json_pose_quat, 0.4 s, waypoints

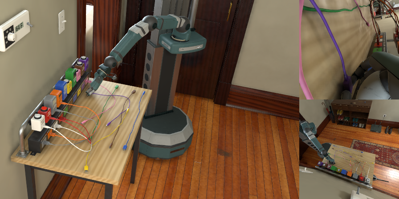R 249 -770 1, -35 -47 -81, 80 -60 0, 5, tips 18 32 106, 18 61 108, 7 44 68. Base. Camera 1969 -1476 1216, -69 47 -55, 49 86 11
{"arm": {"position": [0.249, -0.770, 0.001], "rotation": [0.136, 0.852, 0.423, -0.275], "gripper": 0.005, "thumb": [0.018, 0.032, 0.106], "index": [0.018, 0.061, 0.108], "middle": [0.007, 0.044, 0.068]}, "base": [0.000, 0.000, 0.000]}

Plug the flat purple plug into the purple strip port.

{"arm": {"rotation": [0.136, 0.852, 0.422, -0.277], "gripper": 0.003, "thumb": [0.018, 0.033, 0.106], "index": [0.018, 0.060, 0.108]}}
